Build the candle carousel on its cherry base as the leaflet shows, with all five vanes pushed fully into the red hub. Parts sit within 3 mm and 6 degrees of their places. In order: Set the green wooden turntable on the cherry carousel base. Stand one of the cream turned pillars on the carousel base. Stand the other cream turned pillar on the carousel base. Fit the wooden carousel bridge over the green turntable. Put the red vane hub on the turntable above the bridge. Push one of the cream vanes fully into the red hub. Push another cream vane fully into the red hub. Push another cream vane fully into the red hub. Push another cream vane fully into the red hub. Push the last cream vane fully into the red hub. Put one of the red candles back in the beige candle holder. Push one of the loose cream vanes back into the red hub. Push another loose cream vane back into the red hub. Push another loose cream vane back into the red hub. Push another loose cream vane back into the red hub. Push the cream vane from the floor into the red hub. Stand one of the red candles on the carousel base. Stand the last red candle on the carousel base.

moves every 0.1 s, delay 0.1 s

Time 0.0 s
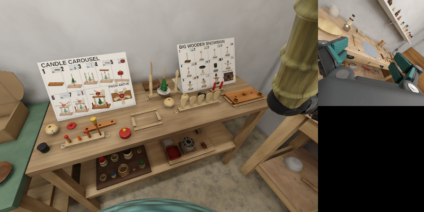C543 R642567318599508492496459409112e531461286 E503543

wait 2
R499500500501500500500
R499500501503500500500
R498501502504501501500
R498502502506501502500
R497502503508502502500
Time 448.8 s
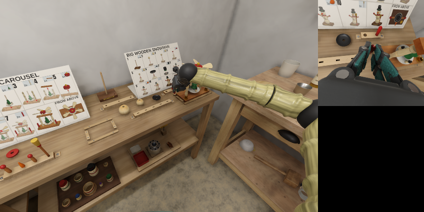C540 R525619432485576563597501523013e636584336 E500540

R536495475499488500500
R539497481499488500500
R542496487500488500500
R544497492500488500500
R547499498499488500500e526501465
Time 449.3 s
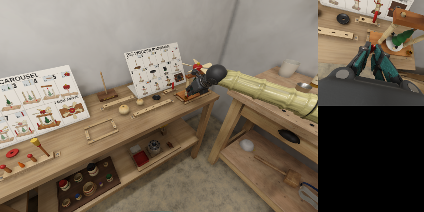C540 R546616421471576558590500544013e657583316 E500540

R549500504499488500500e521503469
R546500509500489500500e516501475
R541499514500489500500e509501485
R534501520500489500500
R528501528500489500500
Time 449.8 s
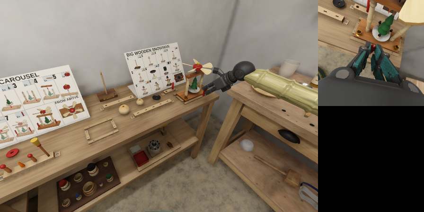C540 R571616426459576550578501563013e667583301 E500540

R522500535500489499500
R517499541501488499500
R514499545501489500500e477507533
R511501545500490500500e473509535
R508505539501491499500
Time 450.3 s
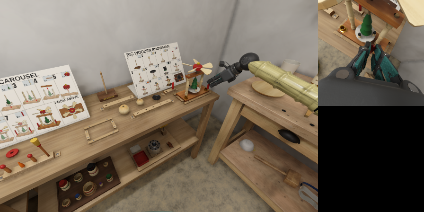C540 R582616447448576539562502578013e660586311 E500540

R505509529501494499500
R502510515501497499500
R501510504
R500506499
hold
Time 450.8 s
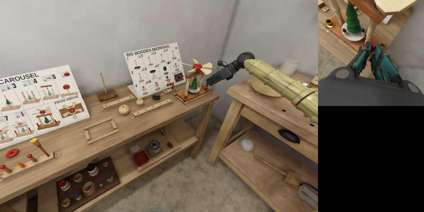C540 R584621458445576536555500584013e650589322 E500540

hold
hold
R500500500
R500502500
R499504501
R499505501
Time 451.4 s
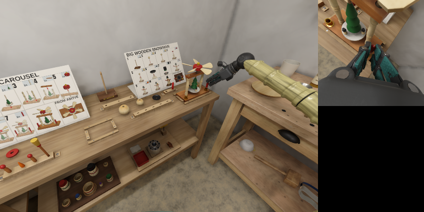C540 R584622458446576536555500583013e651589322 E500540

R499505500
R499505499
R499505499
R499505500
R499505500
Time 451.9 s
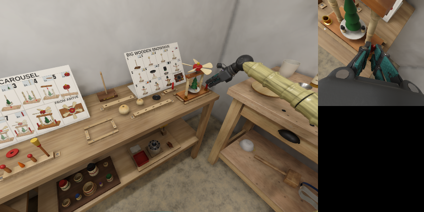C540 R584625458446576536555500583013e650590322 E500540

R500506499
R500505499
R499504500
R499502500
hold
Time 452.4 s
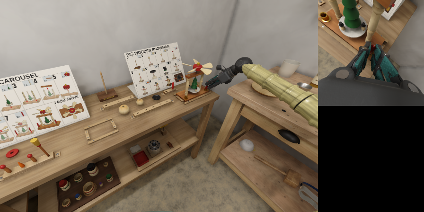C540 R584627458445576536555500583013e650591322 E500540

hold
R500500500
hold
hold
R499500500
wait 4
R500500500500500500517
hold
hold
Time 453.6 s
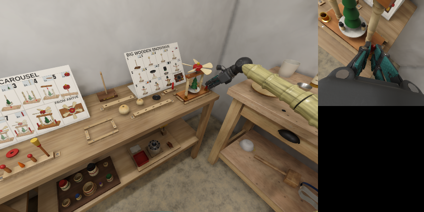C540 R584627458445576536555500583016e651591322 E500540

hold
hold
R500497498
R503494497
R507487494
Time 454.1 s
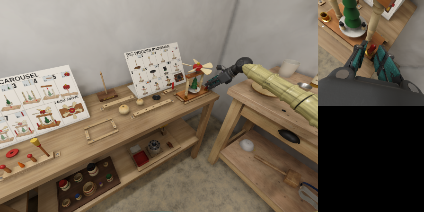C540 R584627457445576536555500583030e651591321 E500540

R509481489500501500500
R503483480500504500500
R494491472500507500500
R484499465500510500500
R477505459499513500500
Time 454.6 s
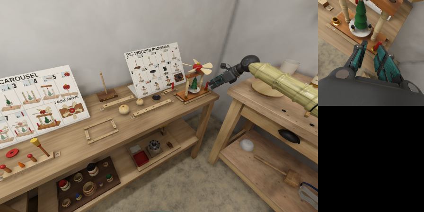C540 R585620447449576540562500578030e658587313 E500540

R473508456499514500500e519497472
R472508457500513500500e516499475
R470508462500513501500e509499485
R466506468499514501500e503498495
R460505476499514500500e496500507
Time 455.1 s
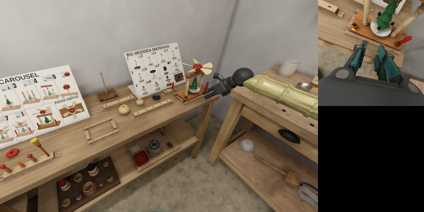C540 R570625425461576552581500559030e667586300 E500540

R456503485499514500500e488501520
R453502495499514500500e480504531
R452500504500514500500
R455497514500515500500
R460498522500515500500
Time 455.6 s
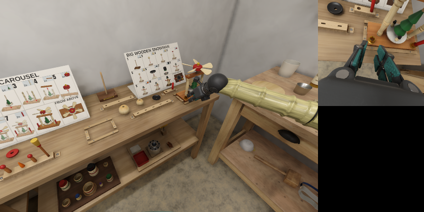C540 R546626420477576560594501535030e659587312 E500540

R466496531500514500500
R471495539500514500500e458501541
R473495542500514500500e456501539
R474496543500514500500e455499536
R478495538500512499500e457499531
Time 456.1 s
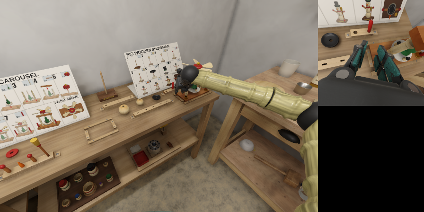C540 R529624440493577563600501509030e636586335 E500540

R483495531501510499500e464498524
R488497521501507500500
R493498513501505500500
R498498507
hold
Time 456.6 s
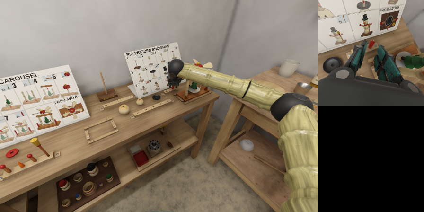C540 R521622453503577564600501494030e619585347 E500540

hold
R500500500
hold
R500502501
R501507505
R501512509
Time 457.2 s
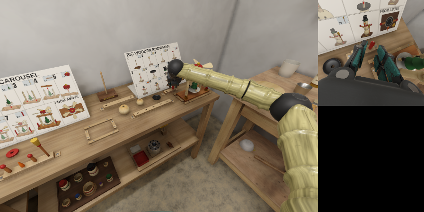C540 R521623454503577564600501494030e619585348 E500540

R500515511
R500515511
R500512509
R500508505
R500503502
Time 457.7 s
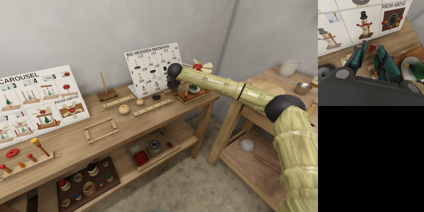C540 R522630459503577564600501494030e616588349 E500540

hold
hold
R500500500500500500470
hold
hold
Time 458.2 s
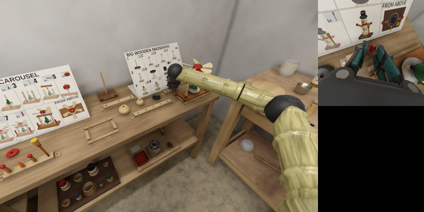C540 R522631459503577564600501494018e616589349 E500540

hold
R499498500
R499495500
R500490499
R500484499
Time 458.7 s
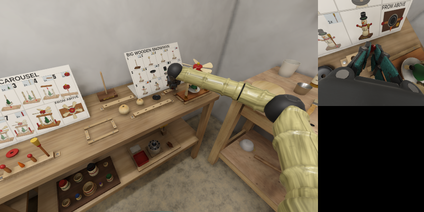C540 R522630459503577564600501494013e616588349 E500540

R500481500
R499484500
R499490500
R500496500
hold
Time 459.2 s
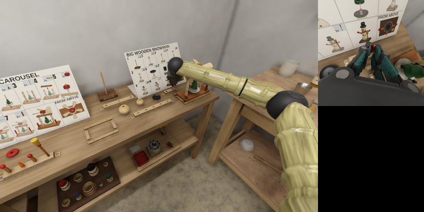C540 R522622459503577564600501494013e616584349 E500540

hold
hold
R494495492e500500500
R490490483e502498499
R490486472e506496497
R495485463499500500500e513494493
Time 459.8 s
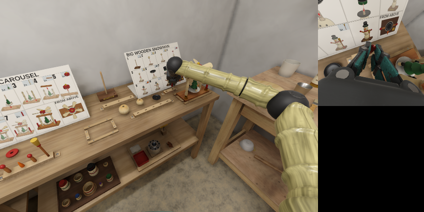C540 R520620456503577564600501494013e616584349 E500540

R509490458e524497486
R525496459
R536500466499500500500
R542501475
R539505485
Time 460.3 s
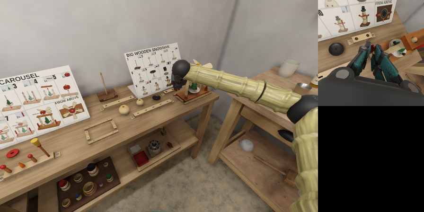C540 R528617435503577564600501494013e631583340 E500540

R532508492
R519511497e512507489
R506512499499500499500
R500508500
hold
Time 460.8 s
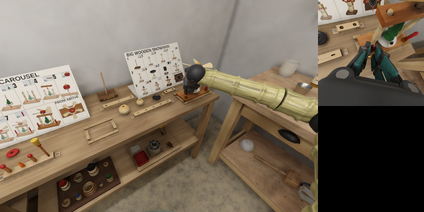C540 R542621431504578563600500494013e642584331 E500540

hold
hold
hold
R500501500
R500503500
R500505500
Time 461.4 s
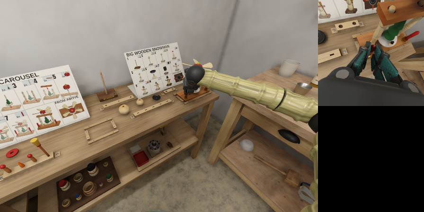C540 R542622431504578563600500494013e642585331 E500540

R499505500
R499505500
R499505500
R500505500
R500506500
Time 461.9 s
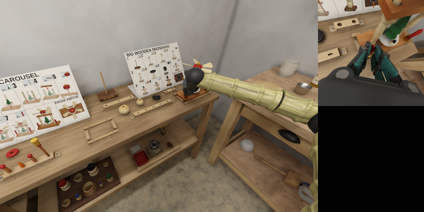C540 R542624431504578563600500494013e642586331 E500540

R500506499
R499506499
R499505499
R500504500
hold
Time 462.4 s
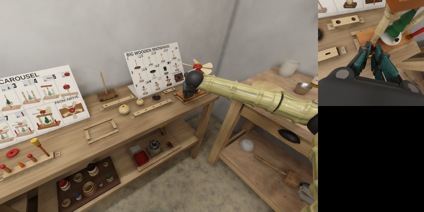C540 R542628431504577563600500494013e642587331 E500540

hold
R500502500500500500517
hold
hold
R499499500
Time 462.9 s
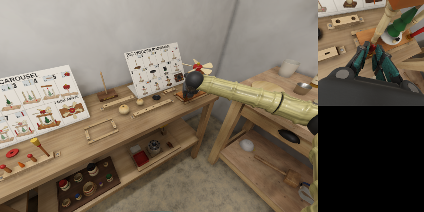C540 R542628431504577563600500494029e642587330 E500540

R499497499
R499494497
R499490493
R500483487
R502477481499499500530e508491493
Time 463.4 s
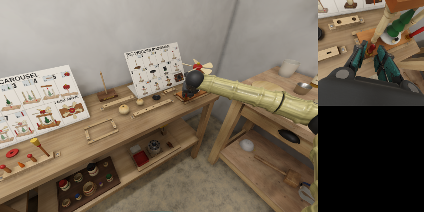C540 R541626429504577563600500494030e643586330 E500540

R507474475499496500500e516491485
R513474470498494500500e522491478
R520475466497492500500
R523479464497490500500
R521482468497491500500
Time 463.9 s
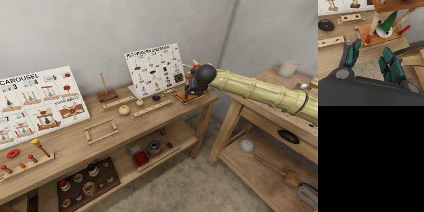C540 R547614415498579562600500503060e653582320 E500540

R517485475497493500500
R510490484498495500500
R506494491498497500500
R503497496
hold
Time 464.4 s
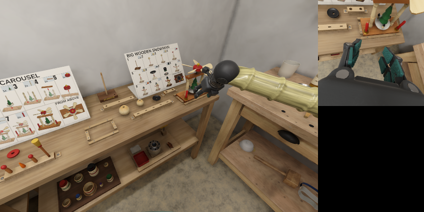C540 R555607403491581558599500514060e663578307 E500540

hold
hold
hold
hold
hold
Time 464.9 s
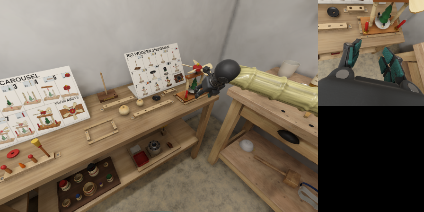C540 R556607403491581558599500515060e663578307 E500540

hold
hold
hold
hold
hold
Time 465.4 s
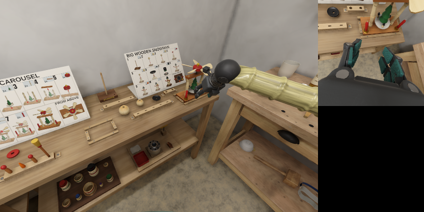C540 R556607403491581558599500515060e663578307 E500540

done
